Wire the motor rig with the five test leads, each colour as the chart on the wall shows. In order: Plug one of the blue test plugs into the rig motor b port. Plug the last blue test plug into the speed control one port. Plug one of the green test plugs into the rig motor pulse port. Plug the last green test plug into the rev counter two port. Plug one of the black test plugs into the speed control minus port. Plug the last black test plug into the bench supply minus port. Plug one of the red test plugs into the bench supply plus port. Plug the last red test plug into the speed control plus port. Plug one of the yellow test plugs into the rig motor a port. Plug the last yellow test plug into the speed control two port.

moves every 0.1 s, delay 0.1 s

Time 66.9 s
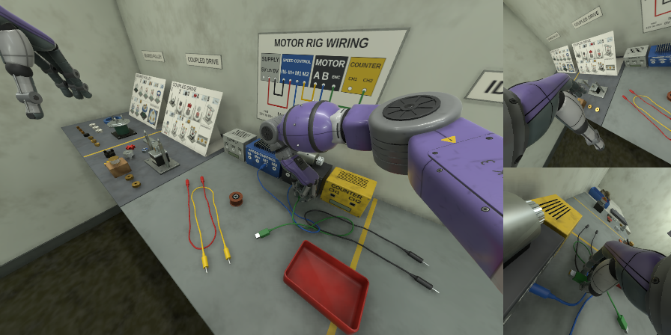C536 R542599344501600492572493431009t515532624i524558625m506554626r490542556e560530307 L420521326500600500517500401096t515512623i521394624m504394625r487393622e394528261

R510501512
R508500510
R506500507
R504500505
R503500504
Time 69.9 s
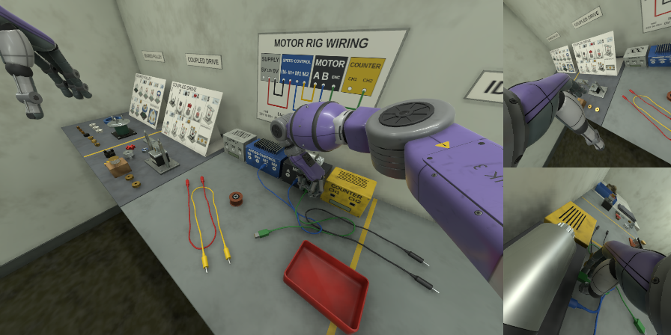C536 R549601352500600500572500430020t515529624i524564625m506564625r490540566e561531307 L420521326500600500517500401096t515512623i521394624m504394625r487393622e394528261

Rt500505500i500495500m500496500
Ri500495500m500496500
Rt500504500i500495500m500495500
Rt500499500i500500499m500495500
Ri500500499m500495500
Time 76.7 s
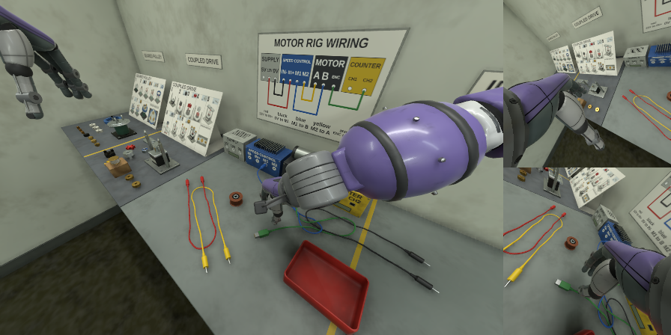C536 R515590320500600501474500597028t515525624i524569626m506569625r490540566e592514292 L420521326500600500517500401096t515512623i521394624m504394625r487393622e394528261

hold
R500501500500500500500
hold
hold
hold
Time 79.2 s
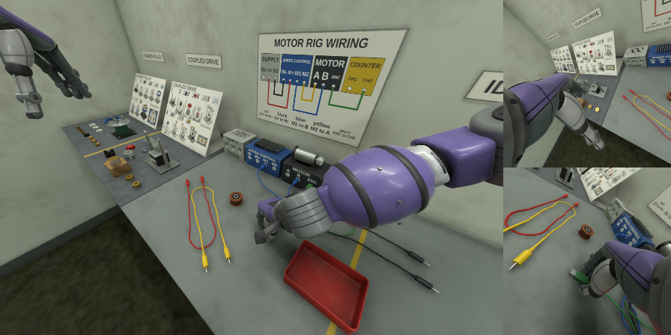C536 R513608319500600500469500595020t514526625i524561626m506562625r490540566e589527297 L420521326500600500517500401096t515512623i521394624m504394625r487393622e394528262

Rt501509499i500494500m500495500
Rt501510499i500493500m500495500
Rt501504499i500499499m500495500
Ri499500499m500495500
Rt501508498i499494498m500499499
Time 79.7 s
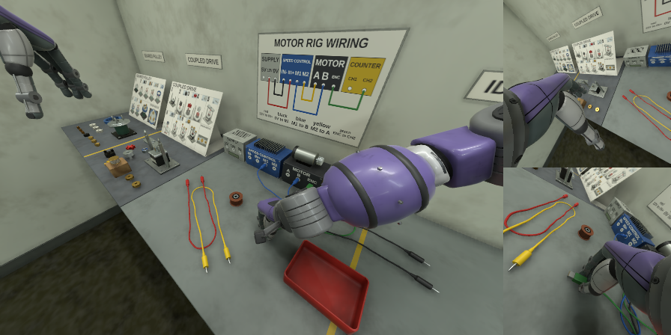C536 R513608319499600500469500595012t514529625i525556626m506555626r490540566e589527297 L420521326500600500517500401096t515512623i521394624m504394625r487393622e394528262

Rt501513497i499491498m500499498r500500499
Rt502517496i498490498m500497498r500500497
Rt502518495m499496498
Ri497491497r500500497
R501503500500500499500r500500497
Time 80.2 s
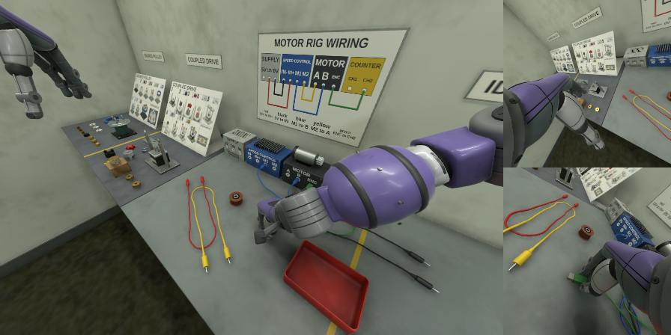C536 R513608319499600500469500595009t513530625i524554627m506554625r490540563e589527297 L420521326500600500517500401096t515512623i521394624m504394625r487393622e394528262

R501502500m500496498r500500497
R502500500
R503496500r500501497
R503486500500502500500
R504477499500505500500
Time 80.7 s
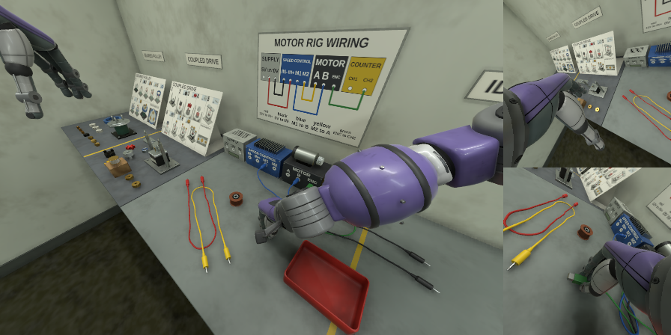C536 R514607319500600500469500595009t513531625i524555627m506554625r490541559e590527296 L420521326500600500517500401096t515512623i521394624m504394625r487393622e394528261

R508474498500515500500r500501498
R512475498500524500500
R515479497500529500500e492487502
R516483496500530499500r500501499
R516485497500530499500
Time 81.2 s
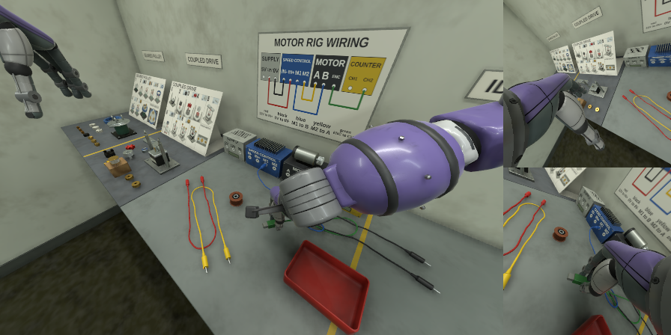C536 R519594318499600500506500600009t513531625i524555627m506554625r490542557e590520295 L421521326500600500517500401096t515512623i521394624m504394625r487393622e394528261

R517488497500530500500
R517491497500530500500
R518492496499530499500
R518493496499530499500e493496503
R518495497500529499500e494489501
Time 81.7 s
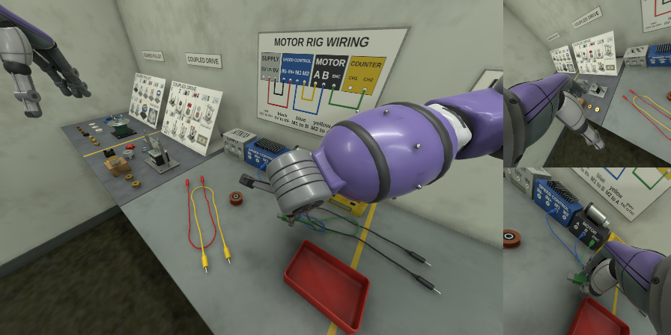C536 R529588316500600500559500581009t513531625i524555627m506554625r490543556e586518297 L421521326500600500517500401096t515512623i521394624m504394625r487393622e395528261

R518496497500529499500e494488500
R518497497500530500500e496489499
R519497497500530500500e498486497
R519499497500530500500e502492497
R518499498500529499500
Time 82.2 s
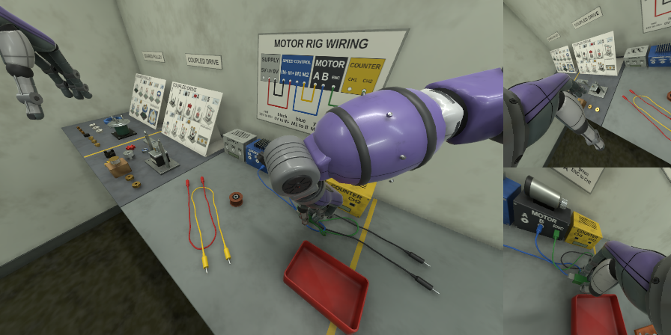C536 R539587314500600500593500537009t513531625i524555627m506554625r490543556e583512296 L420522326500600500517500401096t515512623i521394624m504394625r487393622e394528261

R519499498500530499500
R519501497499530500500
R519502498500529500500
R519503498500529500500
R518504498500529500500e510504495
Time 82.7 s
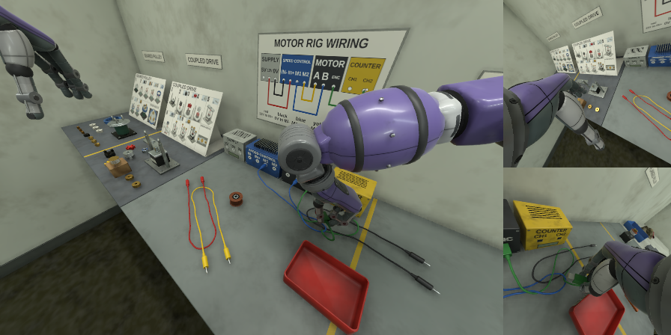C536 R549587313500600500598500482009t513531625i524555627m506554625r490543556e588514295 L420522326500600500517500401096t515512623i521394624m504394625r487393622e394528261

R518505499500530500500
R517507500500529500500
R515510502500522500500
R513511503500514499500
R508507502500506499500
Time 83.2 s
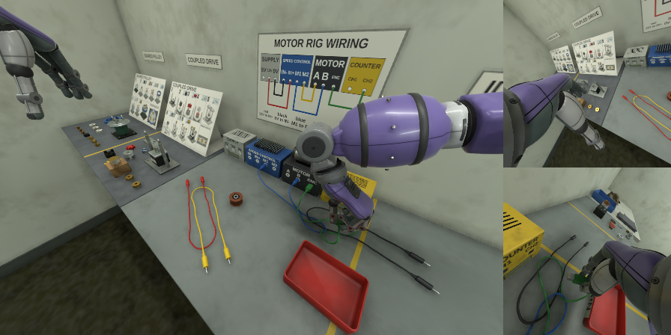C536 R558591313500600500579500438009t513531625i524555627m506554625r490543556e594518292 L420522326500600500517500401096t515512623i521394624m504394625r487393622e394528261

hold
R500500500500500501500
hold
R500500500500500500500
hold
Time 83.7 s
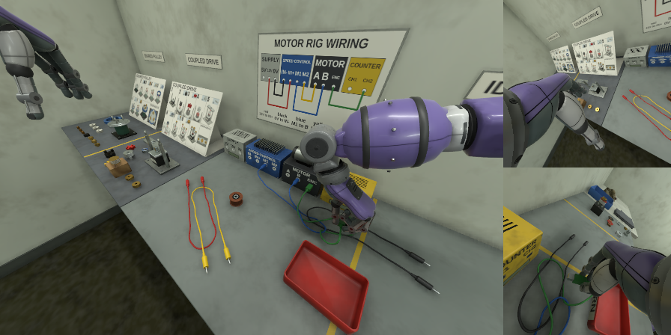C536 R559592313500600500576500435009t513531625i524555627m506554625r490543556e595520291 L420522326500600500517500401096t515512623i521394624m504394625r487393622e394528261

hold
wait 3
R506506508499505499500
R513511515497511498500
R517514519496514498500
R517514519497514498500
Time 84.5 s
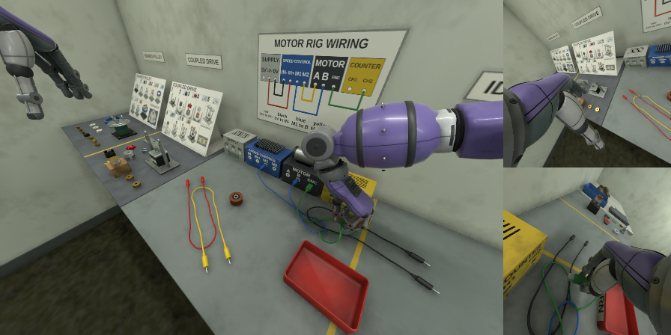C536 R563595317502600497569497428009t513531625i524555627m506554625r490543556e595521292 L420522326500600500517500401096t515512623i521394624m504394625r487393622e394528261

R516511519498510498500
R515507517499505499500
R513504515
R510501512
R507500509
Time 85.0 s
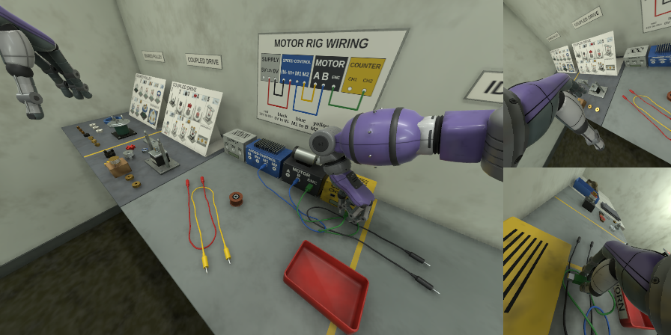C536 R571600326503600493559493420009t513531625i524555627m506554625r490543556e592526295 L420522326500600500517500401096t515512623i521394624m504394625r487393622e394528261

R506500507
R505500506
R503500504
R502500503
R502500503
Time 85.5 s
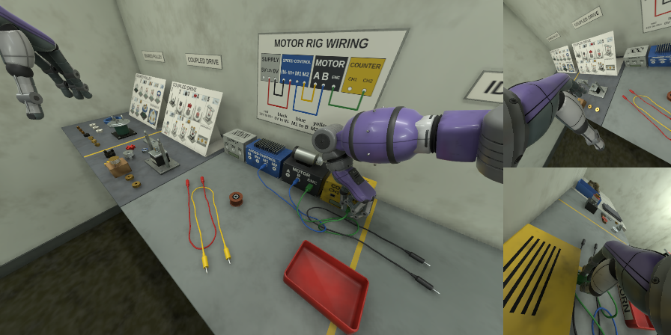C536 R574600329503600494559493420009t513531625i524555627m506554625r490543556e591526295 L420522326500600500517500401096t515512623i521394624m504394625r487393622e394528261

hold
hold
hold
R502500501502500501500t504519495i498490496m500495497
R503500502502500502500i498489496
R503500504499500499500
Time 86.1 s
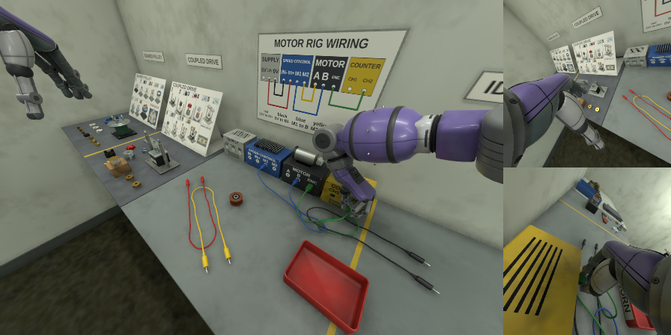C536 R575599330502600495559494420008t512531625i524555627m506554625r490543556e592526295 L420522326500600500517500401096t515512623i521394624m504394625r487393622e394528261

R502501505497500496500m499493497e488498507
R502501506t505518494e491499505
R503500505501500501500e500499500
R503501503502500502500
hold
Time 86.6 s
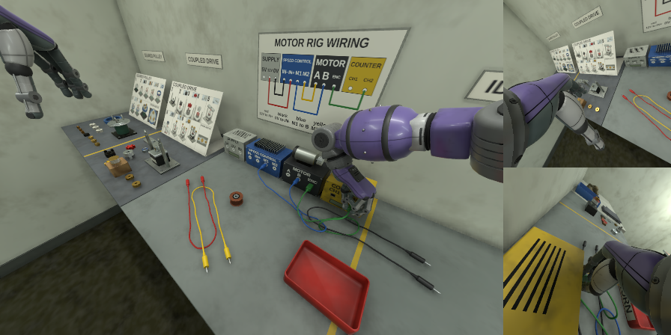C536 R575599331504600492559492420008t511532625i526555627m506555625r490543556e590526296 L421521326501600500517500401096t515512623i521394624m504394625r487393622e395528261

R502501503
hold
Rt505518495
R500500501t505513496i497493497m500496498r500499502
R499500500t504504499i499502499m500503500r500498506
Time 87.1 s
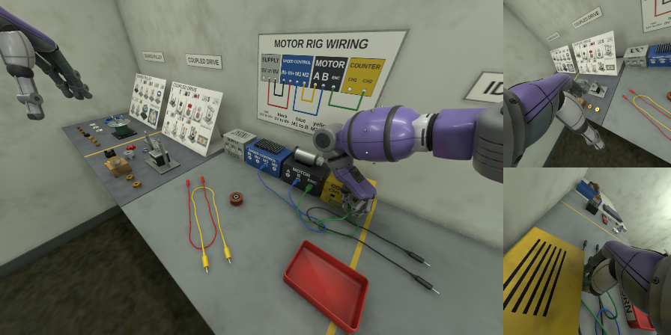C536 R576600331503600493559493420008t511532625i526555627m506556625r490543556e590526296 L420522326500600500517500401096t515512623i521394624m504394625r487393622e394529262

R499501499502496501500t504498500i499510500m500508500r500498506
R499502499504491502500i499508499m500508500r500499506
R498502499504489503500t503497500i499506499m500506500r500499505
R498502499503490503500i499501499m500502500
R499501500502494501500
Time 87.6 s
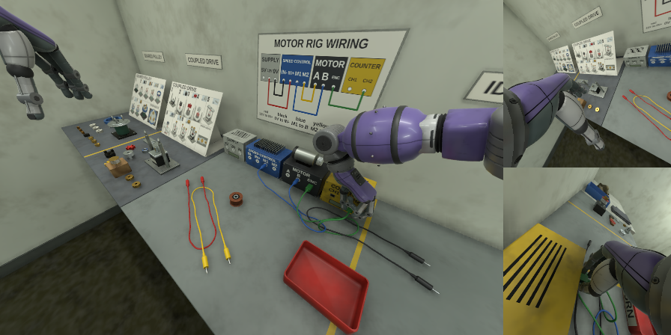C536 R575600331501600498568498427019t515530625i524564626m506564625r490540564e593525294 L420522326500600500517500401096t515512623i521394624m504394625r487393622e394529261

R500501500501498500500t499500500i500499500m500499500
hold
hold
Rt500503500i500497500m500498500
Rt500506500i500495500m500495500
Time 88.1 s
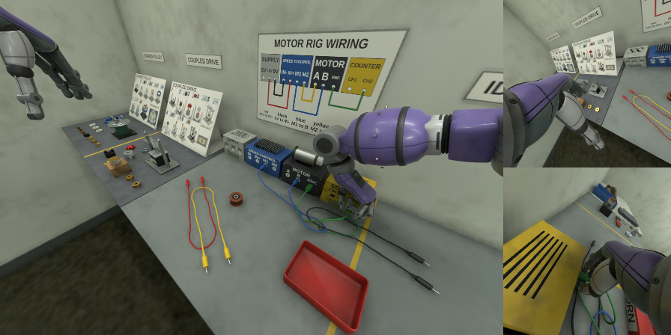C536 R574601331500600500572500430019t515530625i524563625m506564625r490540566e594525293 L420522326500600500517500401096t515512623i521394624m504394625r487393622e394529261

Ri500495500
Rt500505500m500495500
Rt500500499i500500499m500495500
Rm500495500
Rt500503499i500498499m500500499
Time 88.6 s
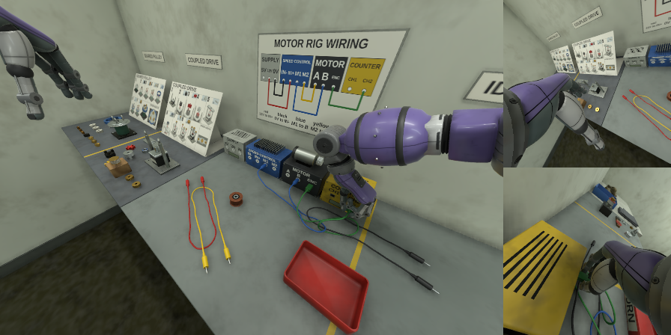C536 R574601331500600500572500430011t515532625i524561626m506557626r490540566e594525293 L420522326500600500517500401096t515512623i521394624m504394625r487393622e394529261

Rt502518495i499491498m500496497r500500499
Rt503530488i497485495m499490494r500500497
Rt505537482i496481492m499484491
Rr500500497
R502500503r500500497
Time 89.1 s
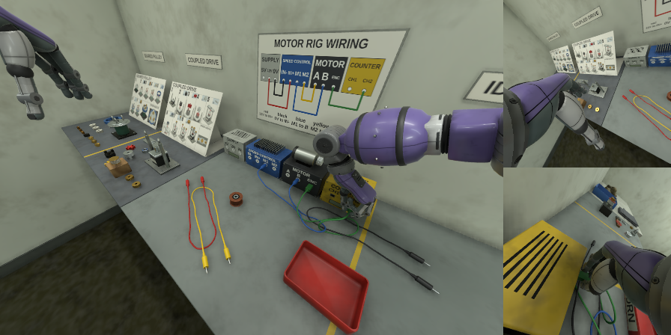C536 R574601331500600500572500430007t515536624i524560625m509556624r490540563e594525293 L420522326500600500517500401096t515512623i521394624m504394625r487393622e394529261

R505500507
R507500510i496481492m496485492r500500497
R507500513
R507500514m496484492r500501497
R506500513
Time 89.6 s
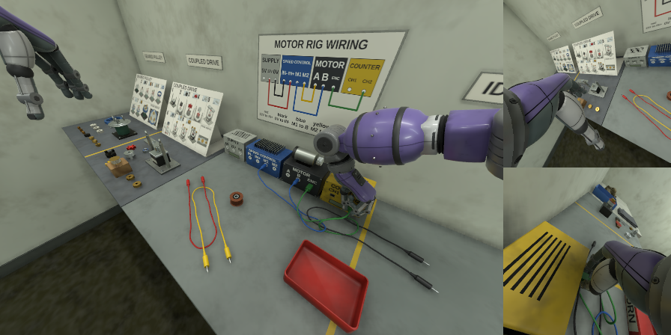C536 R576601333500600499572499430007t514537624i522560625m509556625r490540559e593525295 L420522326501600500517500401096t515512623i521394624m504394625r487393622e395529262

R506499510
R506498508i499479492m499483491r500501499
hold
hold
Rr500501499
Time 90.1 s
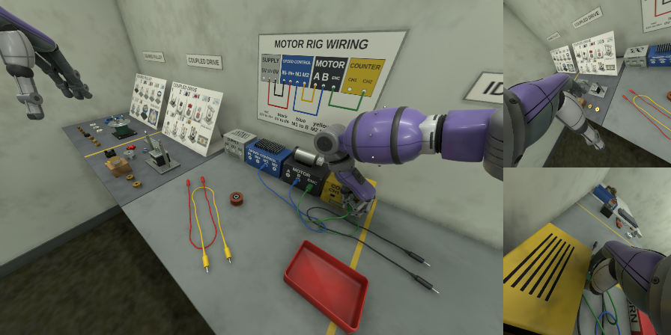C536 R576601334500600499572499430007t510537623i521561626m504557626r490542557e593526295 L420522326501600500517500401096t515512623i521394624m504394625r487393622e395529262

hold
R505498506t508531485i500480492m502484491
R503498503t507524490i500484494m502488493
R502498501t506520493i500487496m500490495
R502498500t503517494i498489496m498492496
R500498498t503515495i499490497m499493497
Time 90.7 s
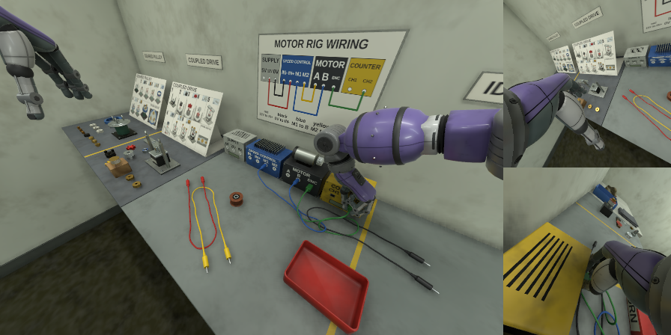C536 R576601333500600500571500430007t513536624i524561626m506557625r490543556e593525294 L420522326500600500517500401096t515512623i521394624m504394625r487393622e394529261

Rt503514496i499491497m500494497
Rt503512497i499492498m500495498
Rt502512497
Rt502511497i499493498
hold
hold
Rm499496498
Rt502511497
hold
Rt502510497r500500501
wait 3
Li501500500r500508501
Li502500500m501500500r500538496
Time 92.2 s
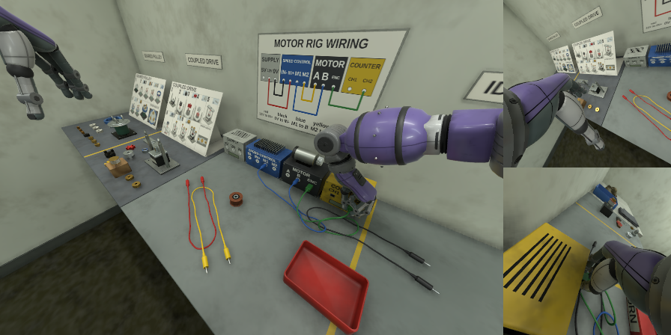C536 R575601332500600500572500430009t514534625i524560626m506556626r490543557e594525294 L420522326500600500517500401096t515512623i521394624m504394625r487393622e394529261

Li502500500m502500500r502563471
Lr502553450
Lr503526455
Lr501504474
hold
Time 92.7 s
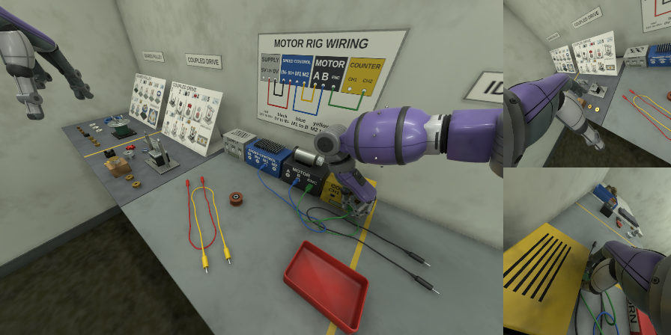C536 R575601332500600500572500430009t514534625i524560626m506556626r490543557e594525294 L420522326500600500517500401096t515512623i523394624m506394625r490460577e394529261

Lr500499495
Rt501509497i499495498m500497498r500500501 L504506501t500495501i501509501m500506500r500500498e499501499
Rt501502499i499500499m500503499r500499504 L510516503500498500500t500489501i501514501m500511500e496501495
R499491498500499500500t501495500i499505500m500509500r500499505 L517528504500497500500t500489501i500514500m500512500e493501491
R497478497500497500500t501492500i500506500m500510500r500499505 L522536505500496500500t500487500i500511500m500512500e493502491
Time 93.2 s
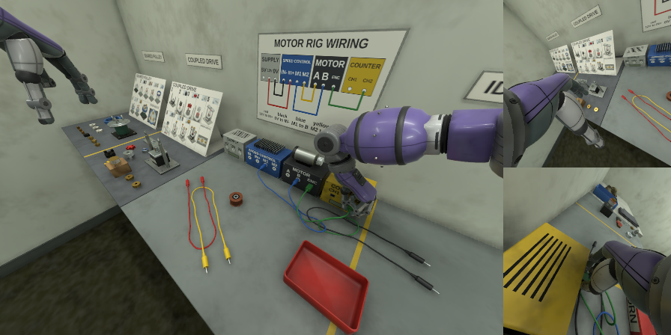C536 R575601332500600500572500430010t514534625i524561626m506557625r490542558e594525294 L423525326500600500518500402090t515507624i524404626m506400625r490460566e394529260

R494469495500491500500t501492500i500506500r500499505 L527544507500495500500t500488500i500512500m500512500e498508498
R493467496500481500500t500496500i500503500r500499504 L529547508500495500500t500488500i500513500m500512500
R492470497500473500500 L531551508500495500500t500487500i500512500m500512500
R492475497499471500500 L531550508500495499500t500489500i500512500m500512500
R492477498499471500500e505485491 L531549508500495499500t500490500i500510500m500512500
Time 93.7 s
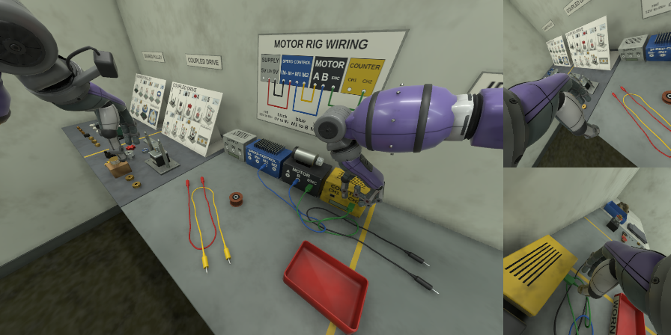C536 R572586330500600500587500452026t515526625i524567626m506567625r490540566e597518290 L437549330500600500527500404051t515488624i524423625m506419625r490460566e394535261

R493481499500472500500 L530549508500495500500t500491500i500505500m500511500
R493483499500471500500 L530549508500495500500t500492500i500503500m500505500
R494484499500471500500 L528543508501496500500t500497500m500503500e517519513
R494485499500471500500 L525540506501496500500e516516511
R493487499500472500500 L521534505500496500500t500493498i499505499m500505498r500500499
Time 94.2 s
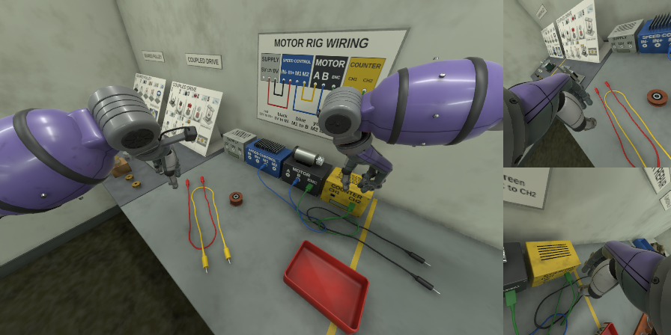C536 R568575329500600500600500505026t515526625i524567626m506567625r490540566e601511284 L453575334500600500536500407027t515475624i524433625m506432625r490460566e402548269

R493488500500471500500 L517528505500497500500t500498500i500501500m501501500
R493489500500471500500e515508487 L513521504500498500500t500494499i500503499m500503499
R494490500500471500500 L508514502t500502501i500498501m500498501
R494491500500472500500 Li500498500r500500501
R494490500500471501500e516514484
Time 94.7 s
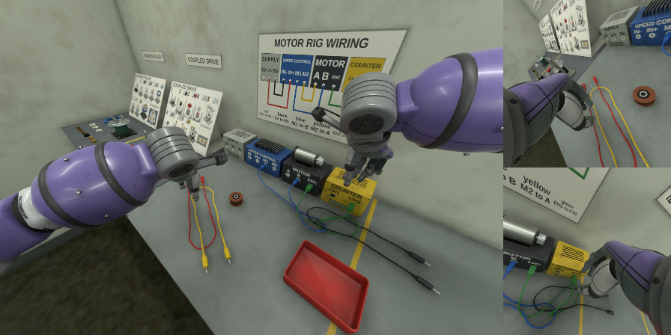C536 R565569329500600500583500556026t515526625i524567626m506567625r490540566e608513277 L462589336500600500540499409019t515470624i524436625m506436625r490460565e409554273

R494492500500471501500e517519484 L500500500t500501500i500499500
R495494500500471500500e517519483
R496494500500472500500e513513483
R497495500500479500500
R498497500500490500500
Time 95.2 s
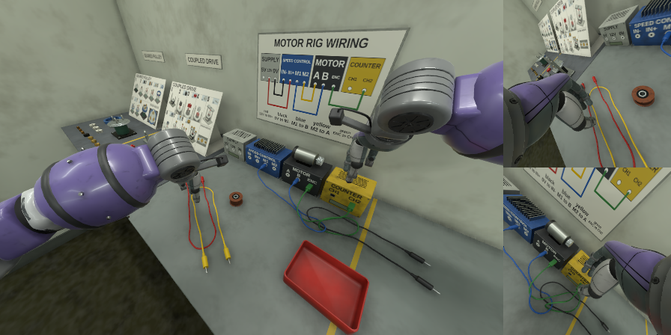C536 R562564329500600500542500591026t515526625i524567626m506567625r490540566e617521268 L462589336500600500540500409024t515473624i524434625m506434625r490460566e409554273

hold
hold
hold
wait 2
R500501500
hold
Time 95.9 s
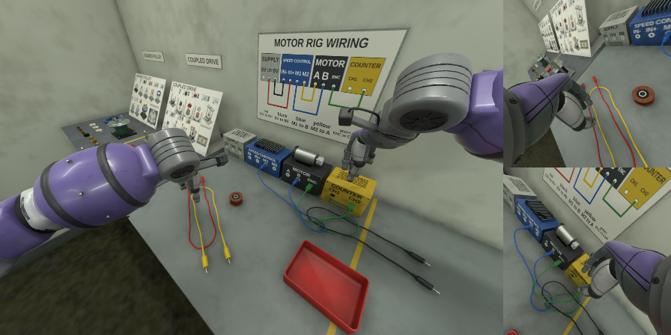C536 R561563329500600500534500594026t515526625i524567626m506567625r490540566e618521267 L462589336500600500540500409024t515473624i524434625m506434625r490460566e409554273

hold
hold
B500500498
B500501493
B500503485
B500504476
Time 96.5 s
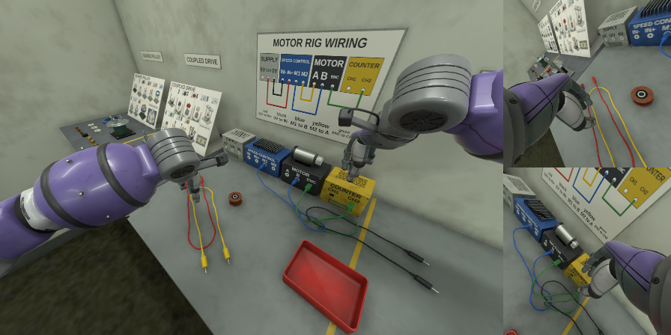C536 R561564329500600500534500594026t515526625i524567626m506567625r490540566e618522266 L462589336500600500540500409024t515473624i524434625m506434625r490460566e409554273

B500506468
B499507461
B499508454
B500508448
B500510441
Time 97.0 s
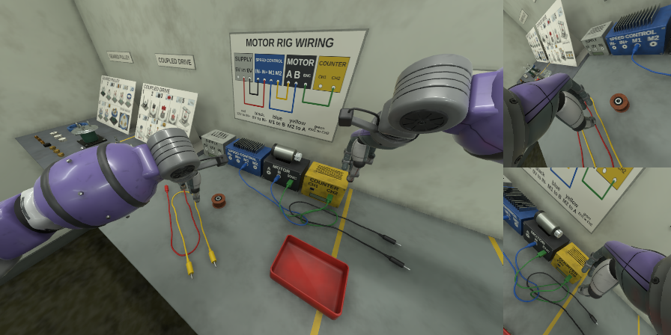C536 R561564329500600500534500594026t515526625i524567626m506567625r490540566e618522266 L462589336500600500540500409024t515473624i524434625m506434625r490460566e409554273

B499511436
B499512431
B500512427
B500513423
B500513419
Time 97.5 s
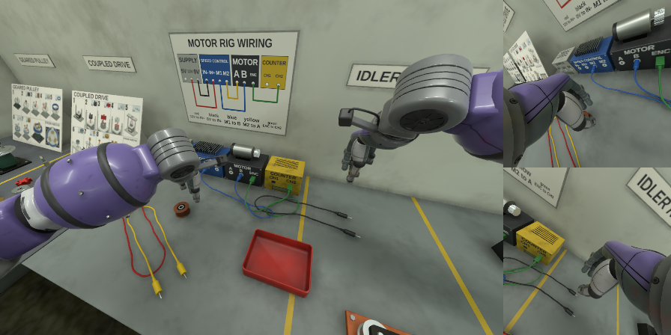C536 R561564329500600500534500594026t515526625i524567626m506567625r490540566e618522267 L462589337500600500540500409024t515473624i524434625m506434625r490460566e409554273

B499514418
B499514419
B500514419
B500514417
B500513419
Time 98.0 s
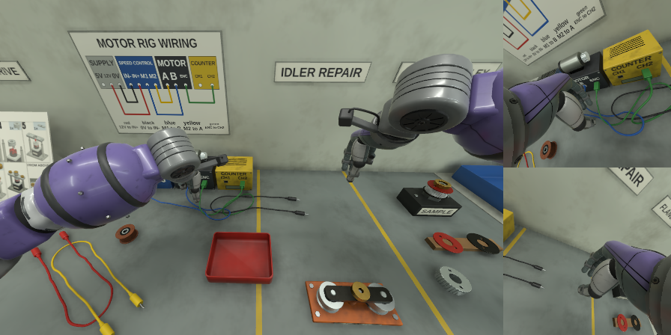C536 R561564329500600500534500594026t515526625i524567626m506567625r490540566e618522267 L462589336500600500540500409024t515473624i524434625m506434625r490460566e409554273

B500513421
B499513425
B499512429
B500511432
B500510439
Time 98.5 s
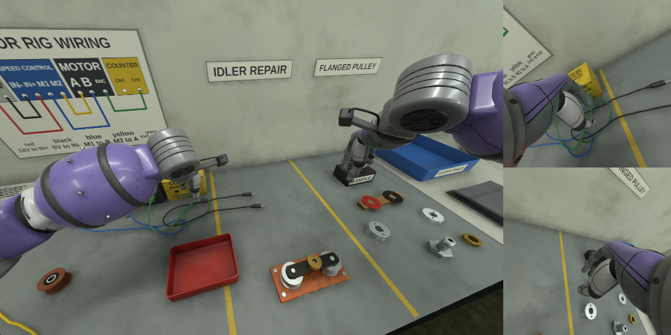C536 R561564329500600500534500594026t515526625i524567626m506567625r490540566e618522266 L462589336500600500540500409024t515473624i524434625m506434625r490460566e409554273

B499510444
B499508452
B500507458
B500506465
B500505473
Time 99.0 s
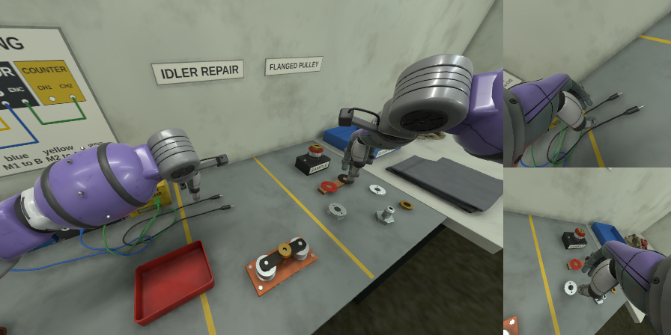C536 R561564329500600500534500594026t515526625i524567626m506567625r490540566e618522267 L462589337500600500540500409024t515473624i524434625m506434625r490460566e409554273

B500503480
B500502488
hold
hold
B500500500
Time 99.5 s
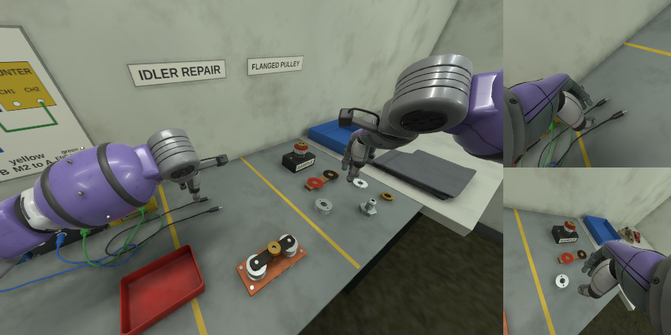C536 R561564329500600500534500594026t515526625i524567626m506567625r490540566e618522266 L462589336500600500540500409024t515473624i524434625m506434625r490460566e409554273

hold
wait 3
L501501500
L506508502500501500500
L512517504
L515524505500502500500
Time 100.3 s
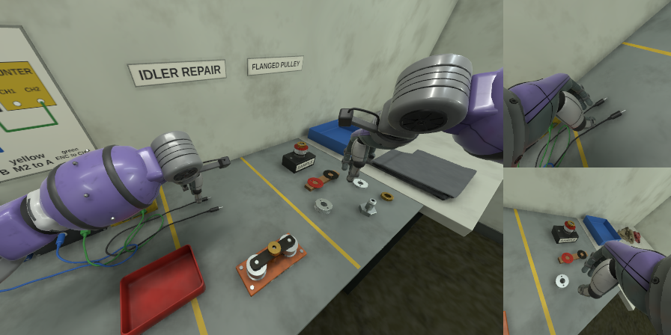C536 R561564329500600500534500594026t515526625i524567626m506567625r490540566e618522267 L464591337500600500540500408024t515473624i524434625m506434625r490460566e410555273

L514528505
L510528504500502500500
L506526502
L504520501501500500500
L502515500e501504499
